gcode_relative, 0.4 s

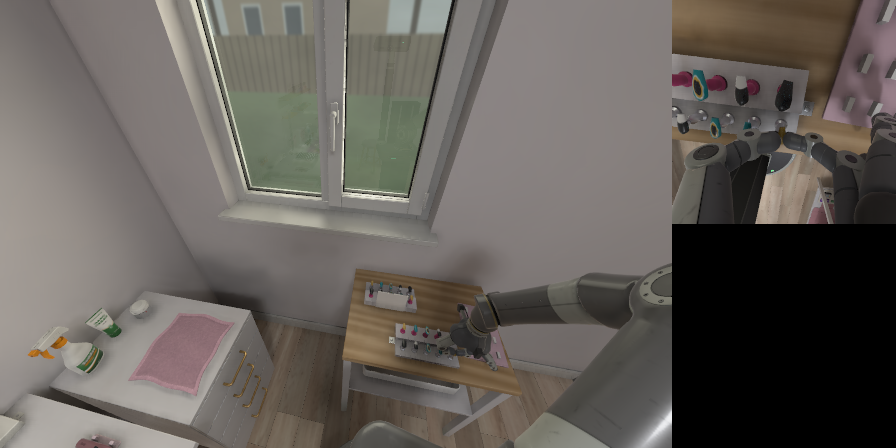R 485 -86 50, -1 4 -100, 23 -97 -4, 2, tips 0 -16 157, 30 116 165, 0 9 161, -30 115 165. Base. Camera 21 187 890, 74 28 -62, 35 -94 0

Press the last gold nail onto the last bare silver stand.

G91 G1 X-0.6 Y-0.4 Z1.8 A0.0 B0.0 C-0.2 S0.0
M100 (ring) 0.0 0.9 -1.5
